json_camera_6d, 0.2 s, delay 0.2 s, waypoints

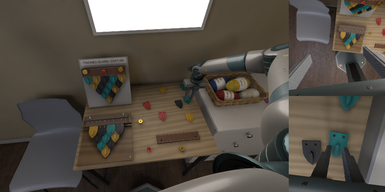R 306 15 947, 0 64 77, 100 -7 6, 28. L -362 -238 303, 0 64 77, 93 -28 24, 128. Base. Head -21 50. Camera 771, 0 -64 -77
{"right": {"position": [0.306, 0.015, 0.947], "rotation": [-0.093, -0.764, 0.639, 0.996, -0.071, 0.059], "gripper": 0.028}, "left": {"position": [-0.362, -0.238, 0.303], "rotation": [-0.367, -0.714, 0.596, 0.930, -0.281, 0.236], "gripper": 0.128}, "base": [0.000, 0.000, 0.000], "head": [-0.375, 0.873]}

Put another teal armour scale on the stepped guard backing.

{"right": {"position": [0.306, 0.024, 0.960], "rotation": [-0.093, -0.764, 0.639, 0.996, -0.072, 0.059], "gripper": 0.028}, "left": {"position": [-0.362, -0.238, 0.303], "rotation": [-0.368, -0.714, 0.595, 0.930, -0.282, 0.236], "gripper": 0.128}, "base": [0.000, 0.000, 0.000], "head": [-0.370, 0.865]}
